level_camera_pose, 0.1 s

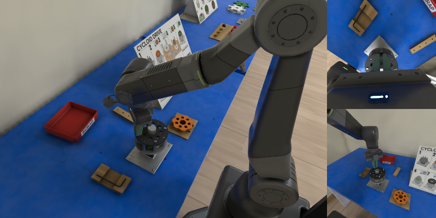R -31 595 510, 0 100 1, -39 -1 92, 7. Base. Camera 736, 6 69 72, 100 -9 0
R492649378500600501461499592007 B500500500

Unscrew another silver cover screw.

R492649377500600501424499565000
